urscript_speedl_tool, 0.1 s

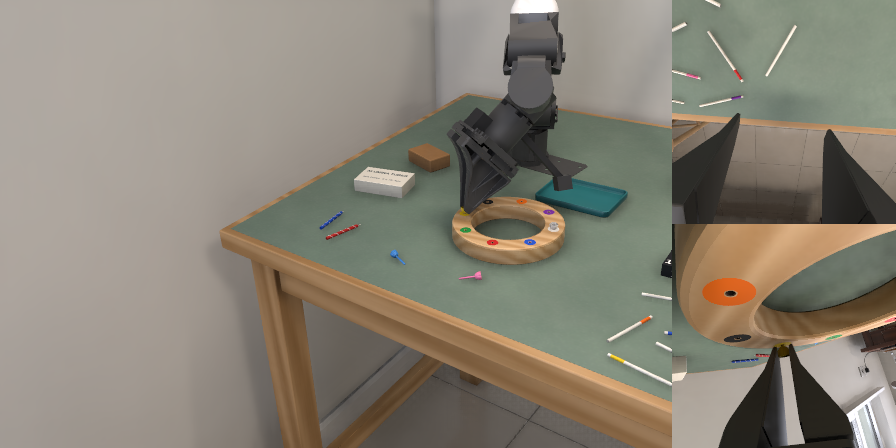R 155 496 932, -71 68 -20, 23 -5 -97, 10. L 460 408 495, -4 100 -1, 66 2 -75, 75. Camera 535, -4 48 88, 100 9 0

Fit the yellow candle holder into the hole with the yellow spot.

speedl(in_tool([0.000, 0.000, 0.000, 0.00, 0.00, 0.00]), a=5) # right
rq_move(176) # right
speedl(in_tool([0.000, 0.000, 0.000, 0.00, 0.00, 0.00]), a=5) # left
rq_move(0) # left
